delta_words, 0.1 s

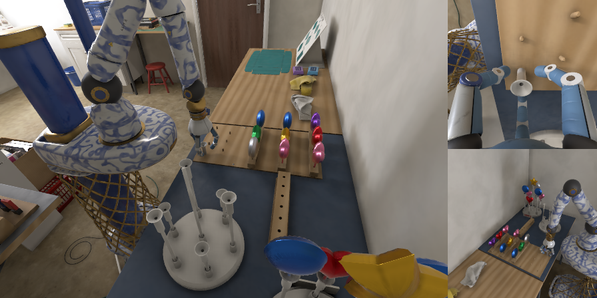R -119 568 690, 1 100 0, 72 0 -69, 46, tips 0 -31 146, 27 16 146, -27 16 147. Base. Camera 600, -4 64 77, 100 7 0

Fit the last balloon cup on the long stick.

R right 0 close 21t500514501i491495502m509495502 B500500500
